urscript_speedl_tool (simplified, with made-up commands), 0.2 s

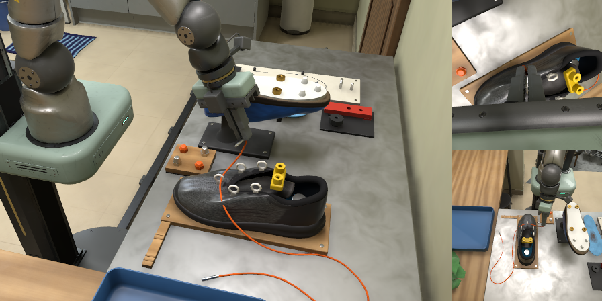R 39 505 663, 37 93 -9, 79 -36 -50, 4. Camera 649, 1 64 77, 100 -1 0

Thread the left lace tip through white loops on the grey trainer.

speedl(in_tool([0.005, -0.007, 0.039, 0.00, 0.01, -0.92]), a=5)
rq_move(255)
